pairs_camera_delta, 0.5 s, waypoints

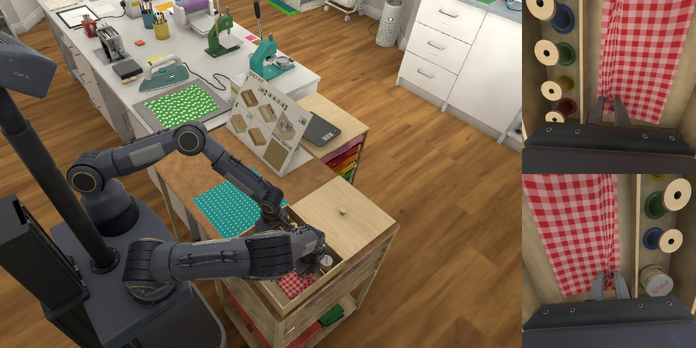R 150 334 1225, 3 66 75, 79 -48 38, 17. L 40 226 1321, 4 65 76, -79 48 -38, 19. Base. Camera 1156, 0 -67 -74

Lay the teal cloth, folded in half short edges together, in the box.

R: position x=+0 y=-19 z=-21 rotation rx=-0.2 ry=+0.4 rz=+0.2 grip=+2 | L: position x=+0 y=-20 z=-22 rotation rx=-0.1 ry=+0.0 rz=+0.0 | base forward=+0 left=+0 turn_left=+0.0
